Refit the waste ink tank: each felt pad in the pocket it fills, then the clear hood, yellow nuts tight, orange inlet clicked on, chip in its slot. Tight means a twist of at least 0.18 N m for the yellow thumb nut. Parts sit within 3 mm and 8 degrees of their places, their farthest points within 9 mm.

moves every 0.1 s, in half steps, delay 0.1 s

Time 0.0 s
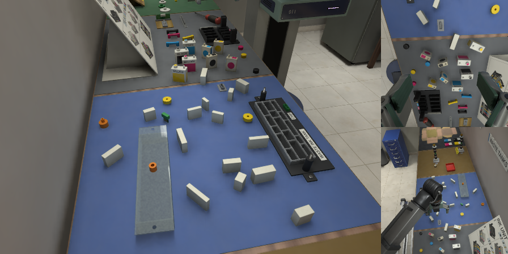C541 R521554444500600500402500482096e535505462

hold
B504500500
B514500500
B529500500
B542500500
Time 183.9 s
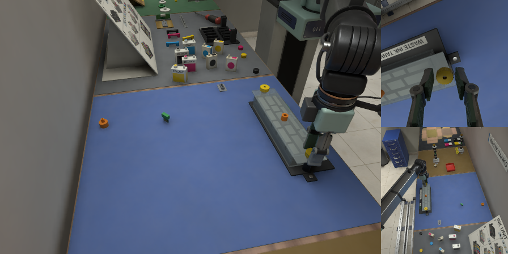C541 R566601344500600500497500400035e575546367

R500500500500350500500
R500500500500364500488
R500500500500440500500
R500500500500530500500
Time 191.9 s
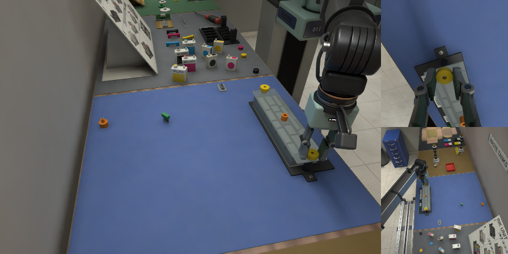C541 R566601344500600500402500521026e575546367

R500500500500650500500
R501500502500650500500
R501500502500650500500
R500500500502650499500
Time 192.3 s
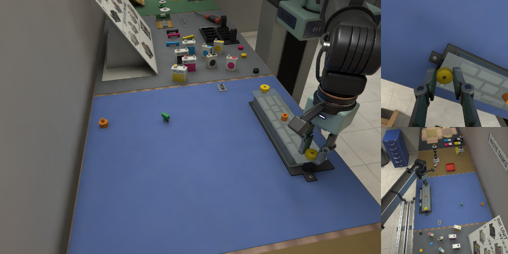C541 R566601344500600500449500586026e575546367

R500500500502650499500
R500498500502650499500
R500498500500650500500
R500498500501650502500
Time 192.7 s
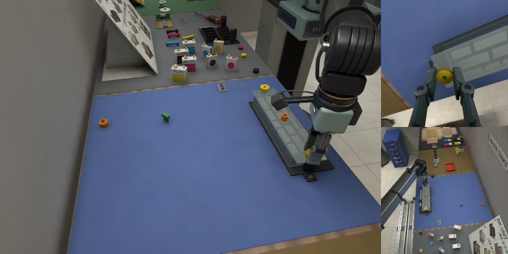C541 R566601344500600500528500596026e575546367

R500498500501650502500
R500498500500650500500
R500498500500650500500
R500498500500644500500
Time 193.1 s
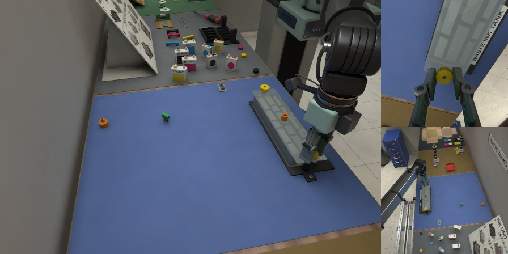C541 R566601344500600500589500545026e575546367

R500498500500606500500
hold
hold
hold
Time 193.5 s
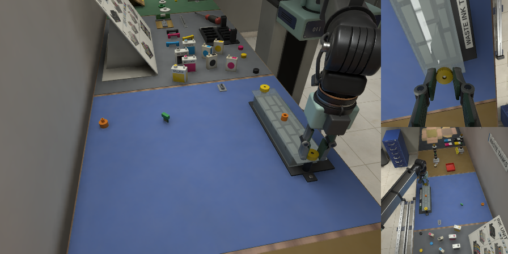C541 R566601344500600500600500492026e575546367

hold
hold
R500498500500456500510
R500498500500412500509
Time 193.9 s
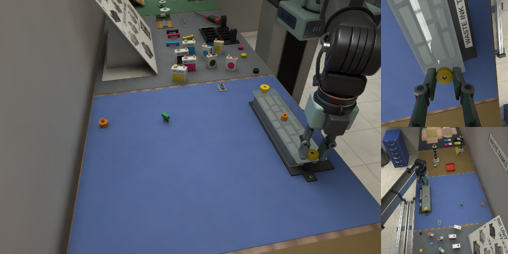C541 R566601344500600500600500491026e575546367

R500498500500376500500
R500500500500362500500
R500502500500358500500
R500500500500356500500
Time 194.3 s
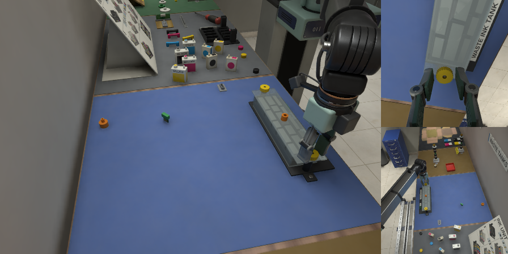C541 R566601344500600500585500552035e575546367

R500500500500354500500
R500500500500354500500
R500500500500354500500
R500500500500354500500
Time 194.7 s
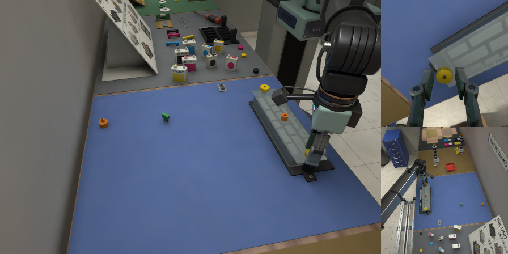C541 R566601344500600500522500597035e575546367

R500500500500354500500
R500500500500354500500
R500500500502354499500
R500500500502354499500
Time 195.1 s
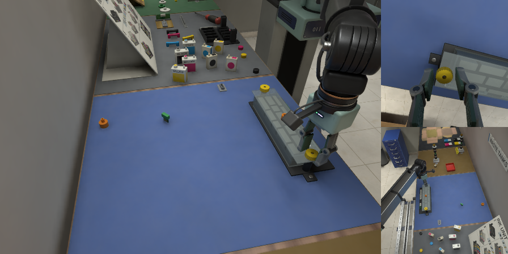C541 R566601344500600500446500584035e575546367

R500500500500354500500
R500500500500354500500
R500500500500354500500
R500500500500354500500
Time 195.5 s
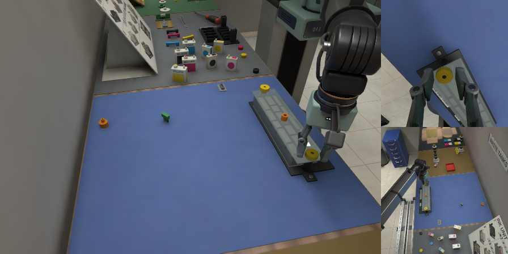C541 R566601344500600500402500519035e575546367

R500500500500354500500
R500500500500354500500
R500500500500354500500
R500500500500354500500
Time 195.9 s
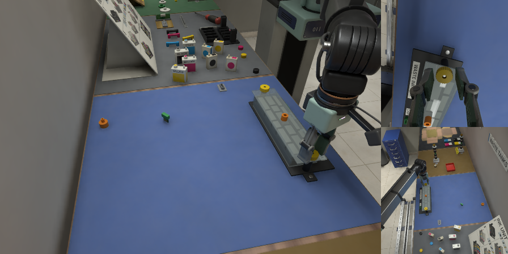C541 R566601344500600500418500443035e575546367

R500500500500354500500
R500500500500370500483
R500500500500444500500
R500500500500530500500
